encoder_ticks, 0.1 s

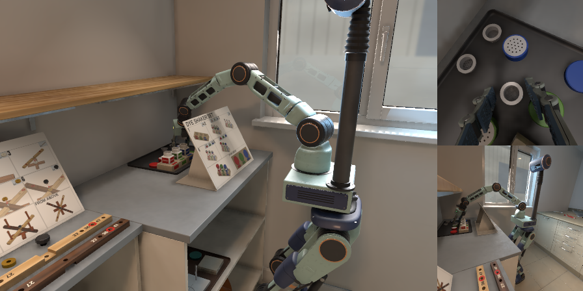R joints 14 54 4 70 -35 35 58, 736 -232 36, 36 -37 -86, -71 -70 1, 51. Torso joints 341. Base. Camera -112 1197 534, 38 -88 -28, -92 -40 1
2209,2657,2089,2846,1650,2443,2705,51,341,0,0,2048

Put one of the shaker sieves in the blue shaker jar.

2208,2657,2089,2846,1651,2444,2705,33,341,0,0,2048
